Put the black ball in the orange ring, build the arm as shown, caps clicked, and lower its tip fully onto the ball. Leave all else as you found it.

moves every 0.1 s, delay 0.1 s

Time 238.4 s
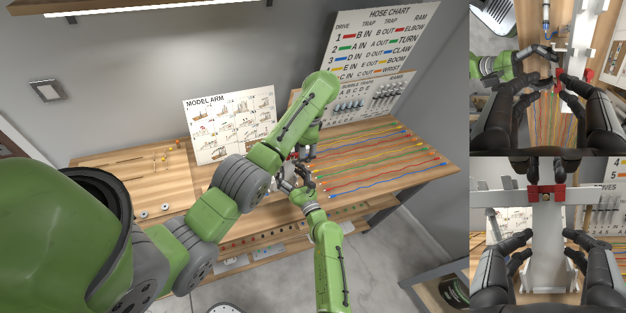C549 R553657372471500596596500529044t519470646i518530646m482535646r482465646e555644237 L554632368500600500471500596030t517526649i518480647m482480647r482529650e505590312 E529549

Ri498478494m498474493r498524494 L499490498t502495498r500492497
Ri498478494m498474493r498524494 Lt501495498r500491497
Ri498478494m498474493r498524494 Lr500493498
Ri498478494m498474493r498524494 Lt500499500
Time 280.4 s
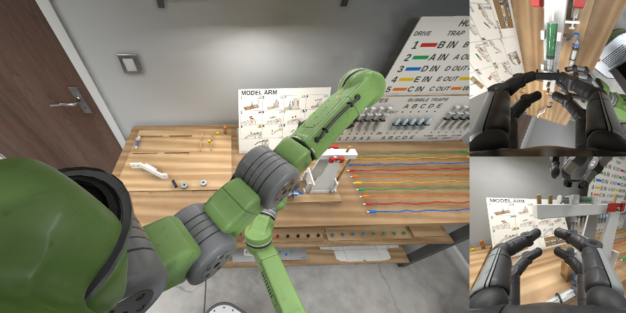C549 R544652366539491592592498461019t518482647i518518646m482518646r482482646e545645236 L558623374475594522505523403033t519524647i518475647m482482645r482515645e517583311 E529549

R504496512 Li502516495m500507498r500493498
R507495517500501501500 Li502515496m500505499
R507495519501501501500 Lt500491497i502513496m500500501r500499500
R505496516 Lt500493498i502510497m500496501r500504501
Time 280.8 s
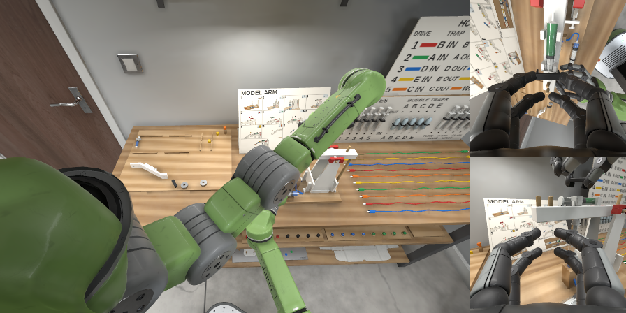C549 R546650370539491592592499460019t518482647i518518646m482518646r482482646e544644240 L558623374475594522505523403032t519524647i518476647m482489643r482509643e517583311 E529549

R504496510 Lt500495499i502508498m500494502r500506502
R503496504 Li502507498m500494501r500506502
R501497501 Lt500496499i502506499m500495501r500505502
R500498500 Li502506499m500498501
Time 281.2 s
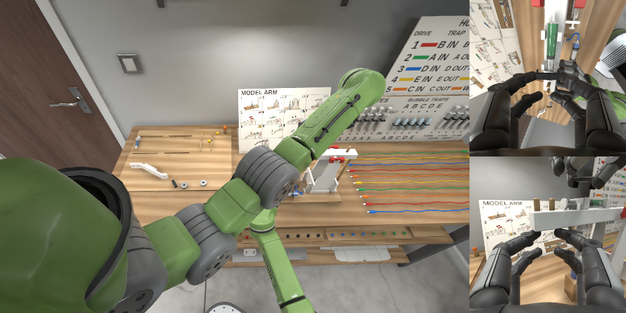C549 R548649375540491591592499460019t518482647i518518646m482518646r482482646e544643244 L558623374475594522505523403033t519524647i518475647m482484645r482514645e517583310 E529549

Lt500494498i502508498m500501500r500499500
Lt500492498i502511497m500504499r500496499
Li502511497
Li502511497m500502499r500498499
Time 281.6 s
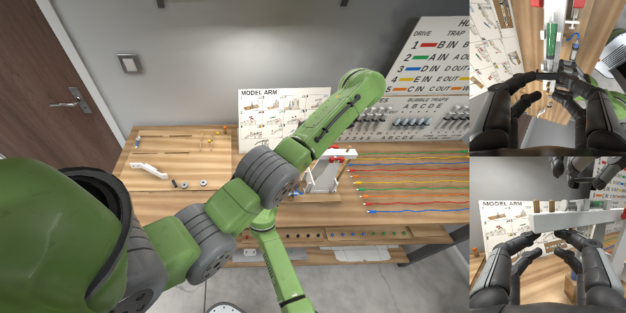C549 R548649376539491591592499460019t518482647i518518646m482518646r482482646e544643245 L558623374475594522505523403033t519524647i518475647m482483645r482515645e517583311 E529549

Lt500494499i502509498m500499501r500501500
Lt500495499i502508498m500497501r500503500
L499501499t500496499i502506499m500496501r500504501
L499503498500501500500t500497499i501505499m500496501r500504501
